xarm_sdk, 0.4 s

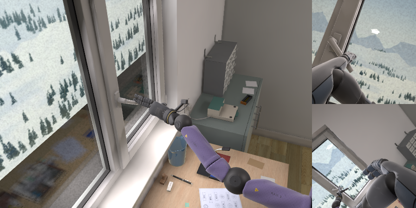R 402 -98 1464, 9 99 -7, 99 -10 -5, 83, tips 17 -11 104, 26 92 107, 7 92 107. L 781 520 1312, 91 -24 -33, -36 -85 -39, 83, tips 17 11 104, 26 -130 83, 7 -130 83. Camera -132 911 1999, 75 -33 -58, -43 -90 -5
right.set_servo_cartesian([402.1, -97.9, 1464.4, -143.4, -84.9, 48.0])
right.set_gripper_position(850)
right.move_thumb(16.7, -10.8, 104.2)
right.move_index(26.3, 91.7, 106.6)
right.move_middle(7.2, 91.7, 106.6)
left.set_servo_cartesian([780.6, 520.4, 1311.9, -130.2, -59.3, -68.7])
left.set_gripper_position(850)
left.move_thumb(16.9, 11.2, 104.0)
left.move_index(26.3, -130.4, 82.5)
left.move_middle(7.2, -130.4, 82.5)

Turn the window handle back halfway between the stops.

right.set_servo_cartesian([402.0, -96.9, 1464.7, -144.5, -84.9, 49.1])
left.set_servo_cartesian([778.2, 531.2, 1300.6, -134.5, -60.6, -63.4])
left.move_thumb(16.7, 10.8, 104.2)
left.move_index(26.3, -123.9, 90.8)
left.move_middle(7.2, -123.9, 90.8)
